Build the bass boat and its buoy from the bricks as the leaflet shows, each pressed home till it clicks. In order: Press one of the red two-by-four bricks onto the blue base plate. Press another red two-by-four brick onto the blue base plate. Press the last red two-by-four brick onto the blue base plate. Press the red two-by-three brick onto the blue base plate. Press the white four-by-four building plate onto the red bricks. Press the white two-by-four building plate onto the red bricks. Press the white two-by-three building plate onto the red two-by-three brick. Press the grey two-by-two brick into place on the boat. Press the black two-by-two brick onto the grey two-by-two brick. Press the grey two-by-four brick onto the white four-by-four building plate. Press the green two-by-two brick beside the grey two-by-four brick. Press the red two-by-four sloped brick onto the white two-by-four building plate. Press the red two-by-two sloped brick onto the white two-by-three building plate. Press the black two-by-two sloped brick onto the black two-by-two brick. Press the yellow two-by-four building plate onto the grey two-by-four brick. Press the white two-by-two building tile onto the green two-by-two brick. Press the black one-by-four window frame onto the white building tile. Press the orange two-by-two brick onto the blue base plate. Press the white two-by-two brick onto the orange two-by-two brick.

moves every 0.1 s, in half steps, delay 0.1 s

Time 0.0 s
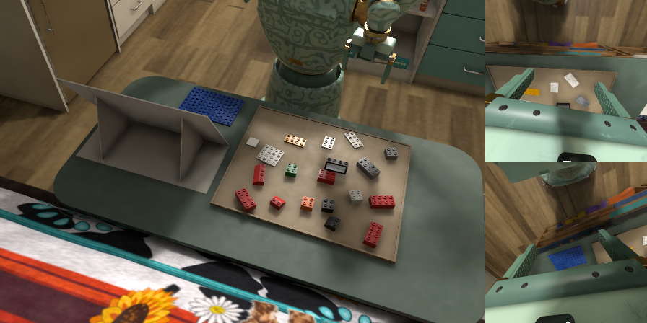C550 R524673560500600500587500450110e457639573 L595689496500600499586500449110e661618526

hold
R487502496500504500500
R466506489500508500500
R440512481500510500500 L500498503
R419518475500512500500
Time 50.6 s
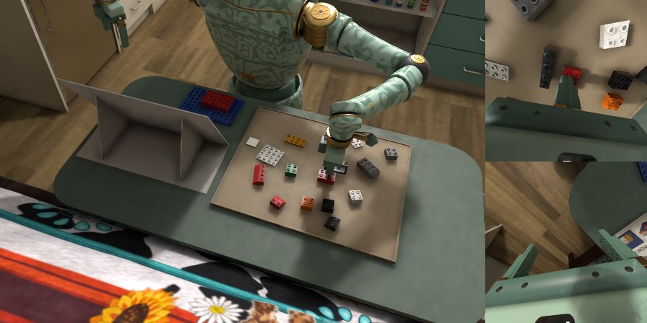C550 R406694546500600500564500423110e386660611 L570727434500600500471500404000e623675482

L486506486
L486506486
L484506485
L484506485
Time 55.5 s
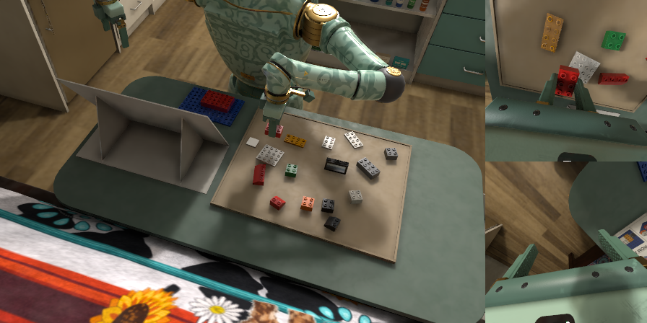C550 R406694545500600500564500423110e386660611 L526716468500600499469499405030e597672464

L421502579501504501500
L421502576
L421504576501502501500
L419504575
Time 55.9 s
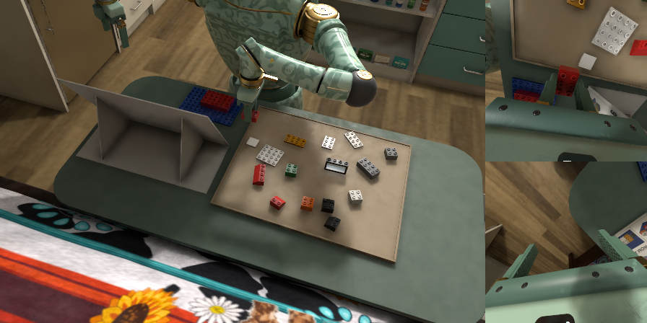C550 R406694545500600500564500423110e386660611 L509717484500600500467500406030e575669458

L419504575500502500500e385494498
L421502576e384496508
L421502576500502503500
L419504575500504503500
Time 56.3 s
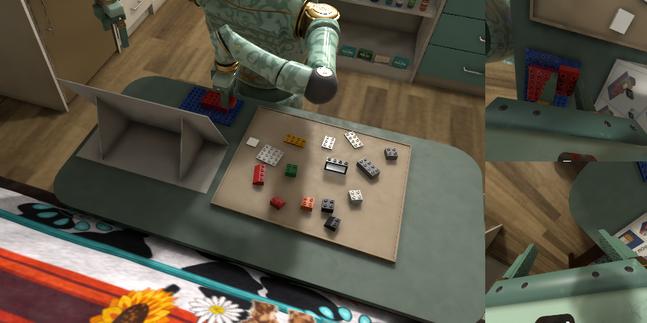C550 R406694545500600500564500423110e386660611 L491718501501600500466500406030e550667459

L419506575
L421510574e402506539
L426516568500502503500e409516543
L446524550
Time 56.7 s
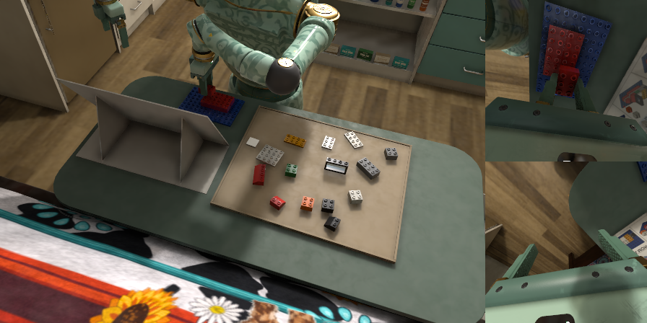C550 R406694545500600500564500423110e386660611 L475720516501600500464500407030e528667468

L465528533500502503500
L485518516
hold
hold
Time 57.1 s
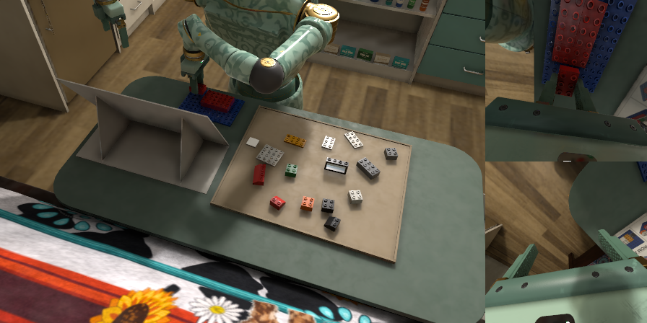C550 R406694545500600500564500423110e386660611 L470724520500600499463499407030e523671471

hold
L497504503503500500500
L496512504504500501500
L497518503
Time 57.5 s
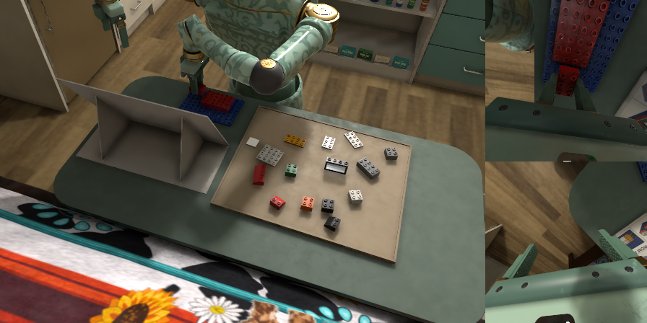C550 R406694545500600500564500423110e386660611 L469725521499600501463501407030e523672471

L501522501
L503520500
L503518500
L503516500
